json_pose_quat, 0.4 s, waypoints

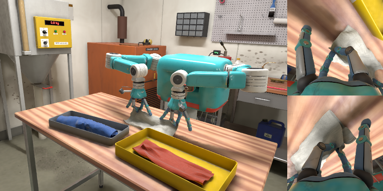R 433 -93 61, -3 0 -100, -100 4 3, 1, tips 0 -5 121, 81 0 120, 0 9 122, -85 0 118. L 443 141 61, 0 0 -100, 100 -5 0, 0, tips 0 7 122, 76 0 122, 0 -6 123, -82 0 119. Base. Camera 1237 571 450, -75 -59 -28, -63 78 4
{"right": {"position": [0.433, -0.093, 0.061], "rotation": [0.009, 0.691, -0.723, -0.010], "gripper": 0.001, "thumb": [0.000, -0.005, 0.121], "index": [0.081, 0.000, 0.120], "middle": [0.000, 0.009, 0.122], "ring": [-0.085, 0.000, 0.118]}, "left": {"position": [0.443, 0.141, 0.061], "rotation": [0.002, -0.724, -0.690, 0.000], "gripper": 0.000, "thumb": [0.000, 0.007, 0.122], "index": [0.076, 0.000, 0.122], "middle": [0.000, -0.006, 0.123], "ring": [-0.082, 0.000, 0.119]}, "base": [0.000, 0.000, 0.000]}

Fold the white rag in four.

{"right": {"position": [0.393, -0.095, 0.043], "rotation": [0.052, 0.691, -0.719, -0.053], "gripper": 0.000, "thumb": [0.000, 0.015, 0.106], "index": [0.085, 0.000, 0.117], "middle": [0.000, -0.022, 0.097]}, "left": {"position": [0.403, 0.139, 0.044], "thumb": [0.000, -0.014, 0.106], "index": [0.075, 0.000, 0.122], "middle": [0.000, 0.027, 0.095], "ring": [-0.085, 0.000, 0.117]}}
